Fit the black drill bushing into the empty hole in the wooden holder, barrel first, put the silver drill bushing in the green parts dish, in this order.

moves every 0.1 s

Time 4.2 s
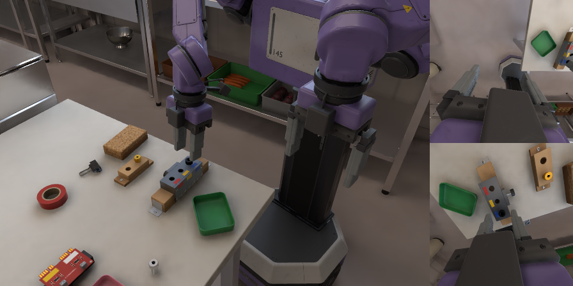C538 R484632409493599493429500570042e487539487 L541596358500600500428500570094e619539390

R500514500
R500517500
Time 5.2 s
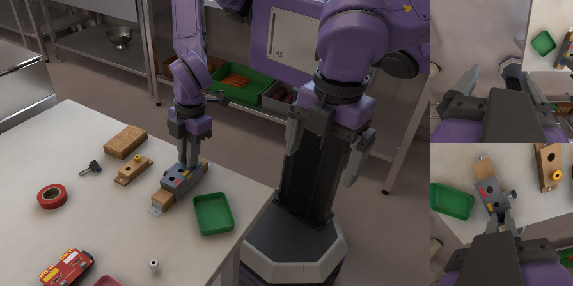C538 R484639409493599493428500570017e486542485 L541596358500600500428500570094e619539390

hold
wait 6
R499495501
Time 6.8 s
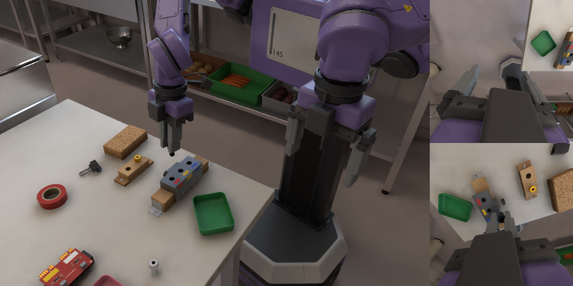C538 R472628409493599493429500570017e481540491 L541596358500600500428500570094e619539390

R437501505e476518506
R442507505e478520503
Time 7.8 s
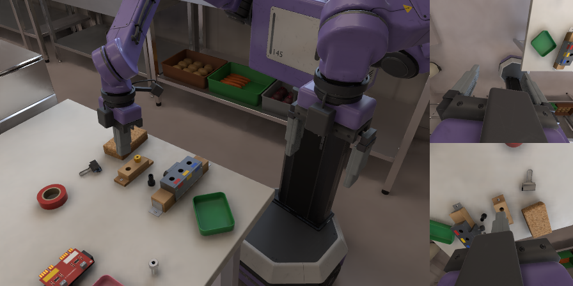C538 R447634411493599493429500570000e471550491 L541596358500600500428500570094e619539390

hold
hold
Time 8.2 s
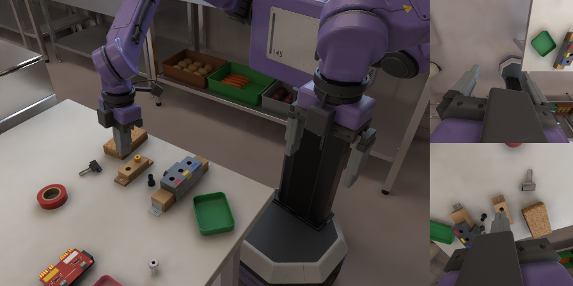C538 R447634411493599492429501571010e471550491 L541596358500600500428500570094e619539390

R508501497496519487500
R511502496494528482512
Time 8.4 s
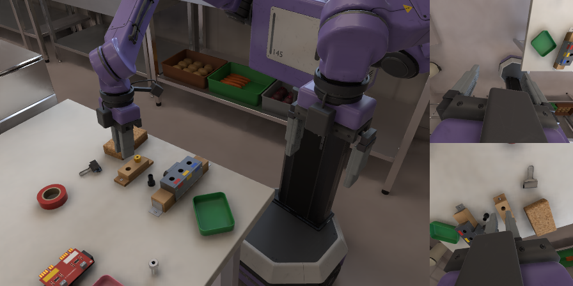C538 R448634411498600491435505576020e471551492 L541596358500600500428500570094e619539390

R513503494493535477500
R514502493493539473500
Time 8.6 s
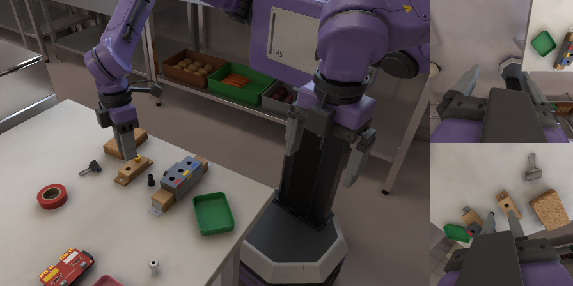C538 R450634410507599487451515586032e469552493 L541596358500600500428500570094e619539390

R515502492495540470500
R516501492498540469500
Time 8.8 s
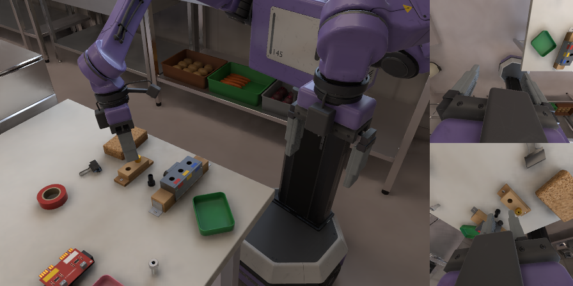C538 R452635409519596481474524593032e467553494 L541596358500600500428500570094e619539390

R516501493500539467500e484518509
R516501493503538466500e484520509
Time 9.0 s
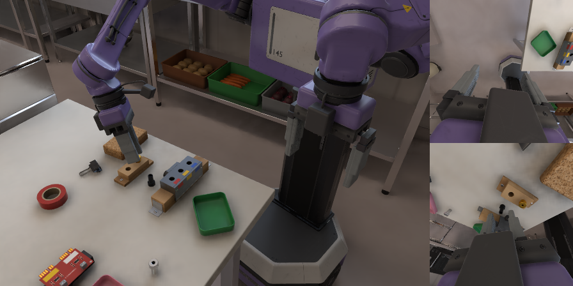C538 R455635408531592475499526596032e465556495 L541596358500600500428500570094e619539390

R515500493505537465500
R514500493507535464500
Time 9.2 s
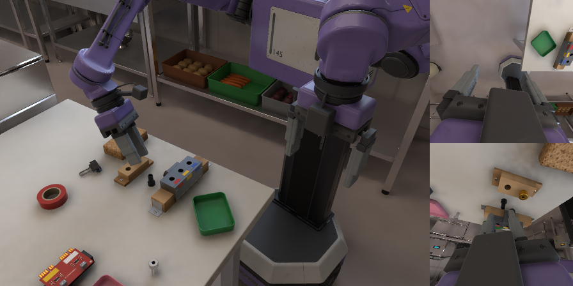C538 R457635406542586470523522595032e463559497 L541596358500600500428500570094e619539390

R512504494508530467500
R511509495507524472500
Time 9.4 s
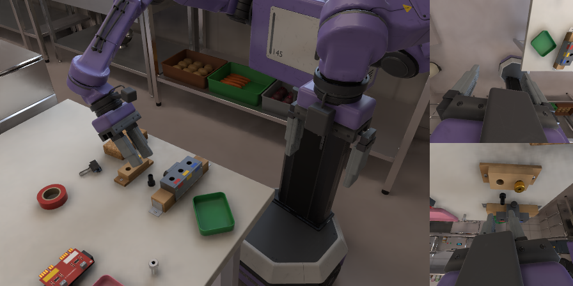C538 R459635405552578465543512589032e461562497 L541596358500600500428500570094e619539390

R507515496505516481500
R504519498
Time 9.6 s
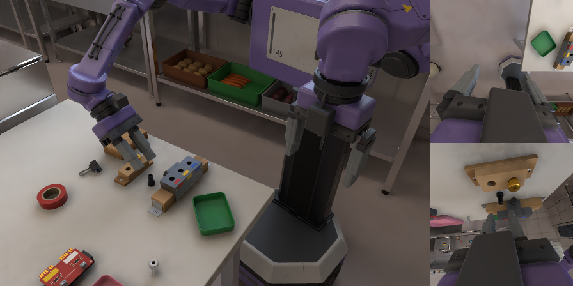C538 R461637405557572462554502584032e459565497 L541596358500600500428500570094e619539390

R502515499
R500509500
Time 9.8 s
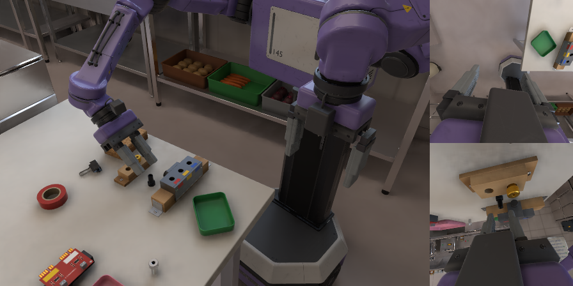C538 R461640404559571461556499583032e459568497 L541596358500600500428500570094e619539390

hold
hold
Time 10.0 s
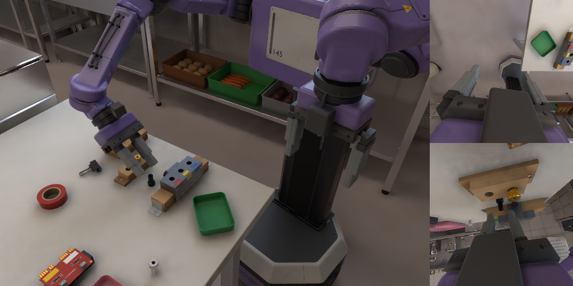C538 R461641404559570460556499583032e459568497 L541596358500600500428500570094e619539390

hold
R501505501
R501510501
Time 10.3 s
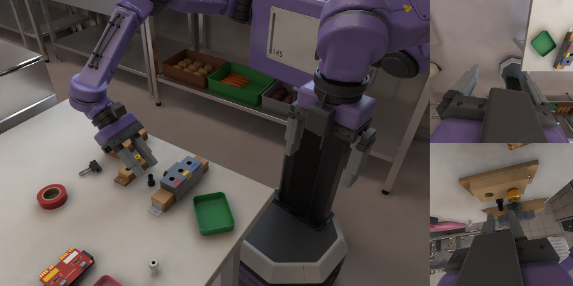C538 R461641404559571460556499583032e459568497 L541596358500600500428500570094e619539390

R501515502
R501517501
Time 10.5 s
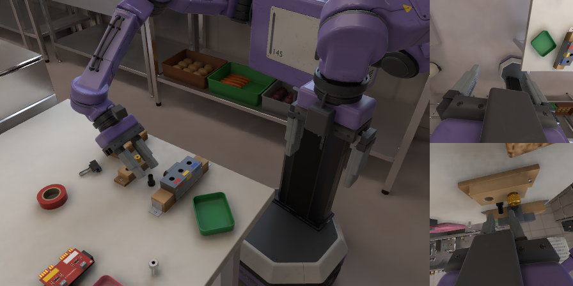C538 R461643405559571460556499583032e459569497 L541596358500600500428500570094e619539390

R500517501
R500515500
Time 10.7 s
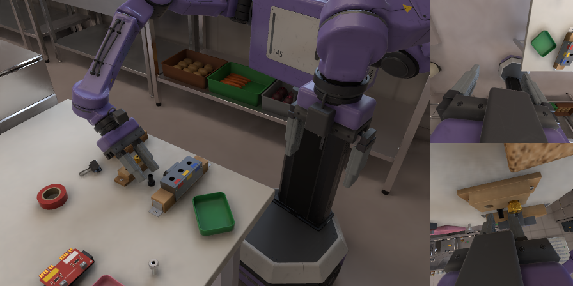C538 R461646405559571461556499583032e459571496 L541596358500600500428500570094e619539390

hold
hold
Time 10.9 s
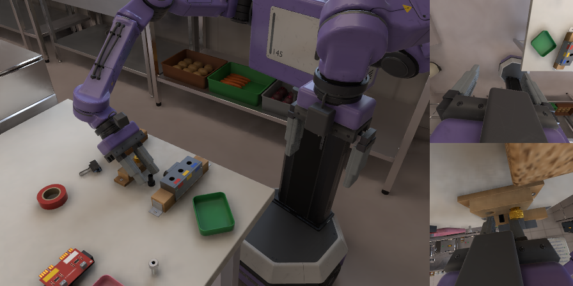C538 R461648405559571461556499583032e459572496 L541596358500600500428500570094e619539390

hold
R500500501500500500468
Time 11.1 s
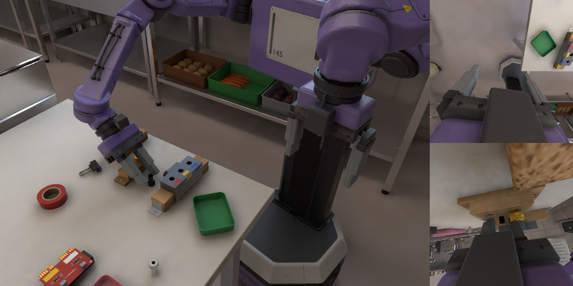C538 R461649405559571460556499583032e459572496 L541596358500600500428500570094e619539390

hold
hold
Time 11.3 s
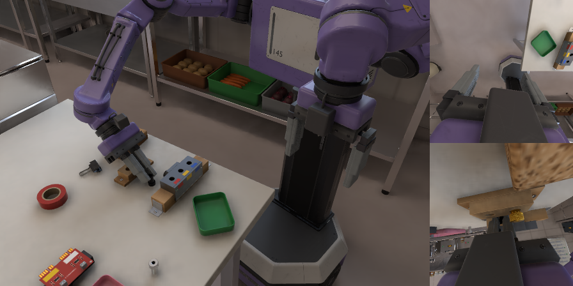C538 R461649405559571460556499583011e459572496 L541596358500600500428500570094e619539390

R500500500
hold
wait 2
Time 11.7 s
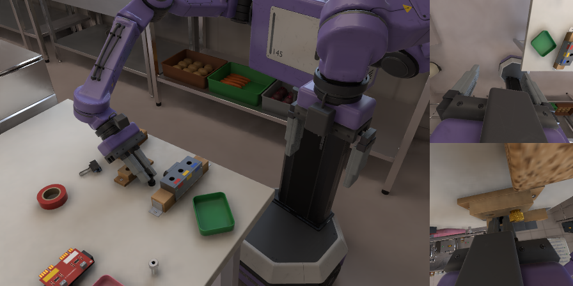C538 R461649405559571460556499583011e459572496 L541596358500600500428500570094e619539390

R500492500
R500483500
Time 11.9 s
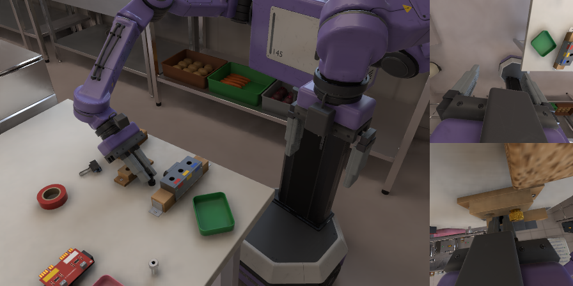C538 R461648405559571460556499583011e459572496 L541596358500600500428500570094e619539390

R500469500
R499461501499499501500
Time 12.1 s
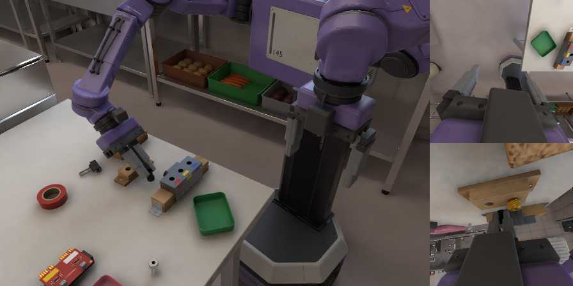C538 R461643405559571460556500583011e459570496 L541596358500600500428500570094e619539390

R496460506494495504500
R490465512488489509500
